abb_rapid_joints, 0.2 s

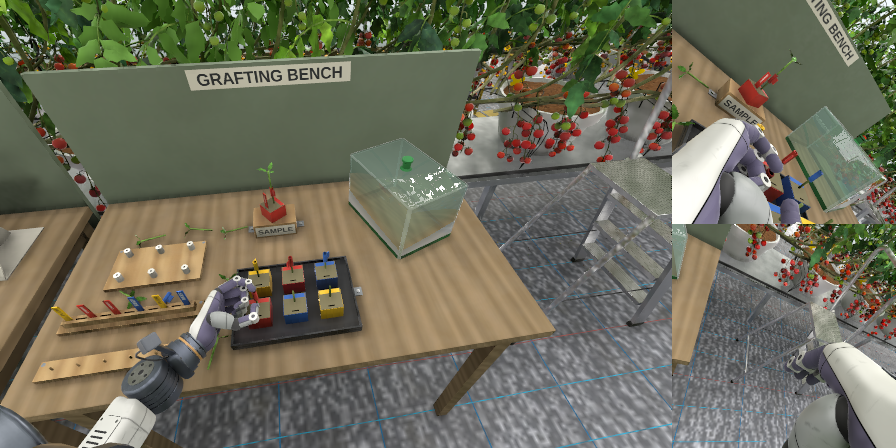R joints 51 116 -38 111 108 -62 5, 392 -518 411, 0 0 -100, 100 0 0, 96, tips 15 -12 123, 21 106 124, 4 106 125, -13 107 122, -28 104 102. L joints -33 20 11 112 132 -22 -23, 420 258 115, 56 -83 -4, -83 -56 -2, 16, tips 18 -25 107, 17 -68 108, 7 -44 74, -10 -40 66, -21 -39 60. Torso joints 770. Base. Head 15 45. Camera 128 20 664, 68 18 -71, 26 -97 0
T_ROB_R: MoveAbsJ [51.4,115.8,-37.7,110.9,108.0,-62.2,4.7], vmax, fine, tool0;
T_ROB_R: g_MoveTo 96.0;
T_ROB_R: Set_thumb [14.9,-12.0,123.1];
T_ROB_R: Set_index [21.1,105.7,124.2];
T_ROB_R: Set_middle [3.9,106.3,125.3];
T_ROB_R: Set_ring [-12.6,106.7,121.6];
T_ROB_R: Set_little [-28.1,104.4,102.2];
T_ROB_L: MoveAbsJ [-33.2,19.6,10.8,112.2,131.5,-22.3,-23.0], vmax, fine, tool0;
T_ROB_L: g_MoveTo 16.1;
T_ROB_L: Set_thumb [17.5,-24.8,106.8];
T_ROB_L: Set_index [17.0,-68.5,108.1];
T_ROB_L: Set_middle [6.5,-43.5,73.8];
T_ROB_L: Set_ring [-10.1,-40.3,65.8];
T_ROB_L: Set_little [-21.1,-38.9,59.5];
Set_torso [770.1];
Set_base [0.0,0.0,0.0];
Set_head [14.8,44.9];

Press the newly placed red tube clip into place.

T_ROB_R: MoveAbsJ [51.3,115.7,-37.5,110.8,108.0,-62.4,4.7], vmax, fine, tool0;
T_ROB_L: MoveAbsJ [-33.1,18.9,10.7,111.1,132.5,-23.3,-24.8], vmax, fine, tool0;
T_ROB_L: Set_thumb [17.5,-24.9,106.7];
T_ROB_L: Set_index [16.9,-68.5,108.0];
T_ROB_L: Set_middle [6.6,-43.7,73.5];
T_ROB_L: Set_ring [-10.1,-40.3,65.3];
T_ROB_L: Set_little [-21.2,-39.6,58.8];
Set_base [0.0,-0.2,0.0];
